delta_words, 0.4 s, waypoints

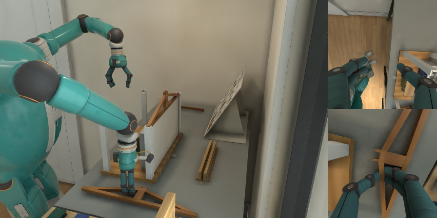R -120 572 775, 0 100 0, -3 0 -100, 5, tips 0 -13 145, 12 10 146, -12 10 146. L -221 367 1327, 2 100 1, 95 -1 -31, 65, tips 0 42 146, 12 -41 146, -12 -41 147. Base. Camera 584, 0 35 94, 100 1 0

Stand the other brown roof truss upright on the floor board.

R left 1 up 92 away 1 tipright 1 close 5t500522488i500483492m500484493 L down 1 tipaway 0 open 1t500500500i500500500m500500500 B500500500
